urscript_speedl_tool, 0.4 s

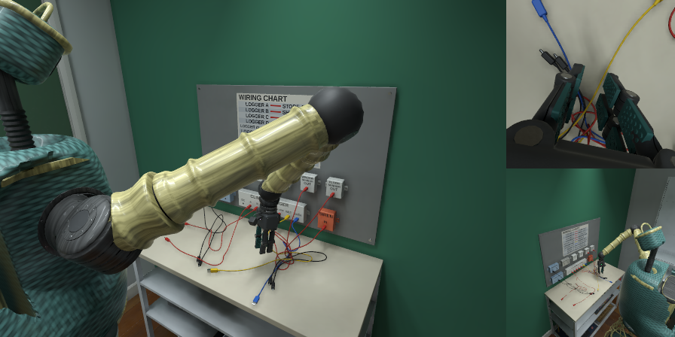R 26 642 922, -11 99 -4, -41 -1 91, 28. Camera 766, -1 34 94, 100 2 0

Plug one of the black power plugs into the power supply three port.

speedl(in_tool([-0.009, -0.091, 0.025, 0.19, 0.00, -1.53]), a=5)
rq_move(191)
